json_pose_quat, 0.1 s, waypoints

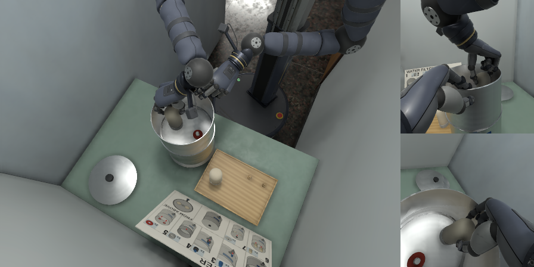R 572 52 290, 0 0 -100, 74 -67 0, 29, tips 15 16 124, 15 75 125, 7 45 63, -10 43 56, -22 42 51. L 458 71 303, 65 -30 -70, -74 -47 -48, 0, tips 15 -38 124, 23 -54 126, 6 -53 125, -10 -43 56, -22 -42 51. Base. Camera 690 396 995, -18 -30 -94, -75 66 -6
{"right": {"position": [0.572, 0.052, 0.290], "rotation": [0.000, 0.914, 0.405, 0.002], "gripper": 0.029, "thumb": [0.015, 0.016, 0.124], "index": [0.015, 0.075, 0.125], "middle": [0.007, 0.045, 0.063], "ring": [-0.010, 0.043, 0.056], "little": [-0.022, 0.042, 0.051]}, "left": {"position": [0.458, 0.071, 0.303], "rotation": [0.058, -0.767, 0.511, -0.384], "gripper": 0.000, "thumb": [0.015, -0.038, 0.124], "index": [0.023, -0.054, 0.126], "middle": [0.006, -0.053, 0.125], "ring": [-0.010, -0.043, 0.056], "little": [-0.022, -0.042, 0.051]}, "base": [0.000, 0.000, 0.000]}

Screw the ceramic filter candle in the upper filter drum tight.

{"right": {"position": [0.573, 0.052, 0.290], "rotation": [0.000, 0.906, 0.422, 0.002], "gripper": 0.031, "thumb": [0.015, 0.014, 0.124], "index": [0.015, 0.078, 0.125], "little": [-0.022, 0.042, 0.050]}, "left": {"position": [0.458, 0.071, 0.302], "rotation": [0.061, -0.767, 0.509, -0.386], "thumb": [0.020, -0.062, 0.114], "index": [0.019, -0.035, 0.118], "middle": [0.006, -0.046, 0.121], "ring": [-0.010, -0.043, 0.055]}}
